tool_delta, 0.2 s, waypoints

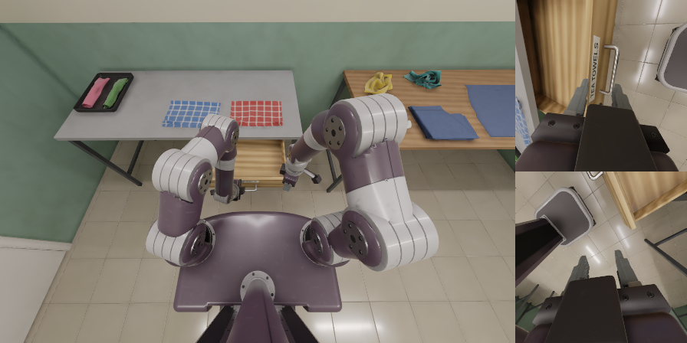R 132 672 302, 0 100 0, 37 0 93, 50. L -88 812 342, 19 85 50, -7 52 -85, 45. Base. Head 0 62. Camera 1614, 0 88 47, 100 0 0

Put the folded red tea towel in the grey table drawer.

R507502500499500508500 L499476488488496507503 B500500500
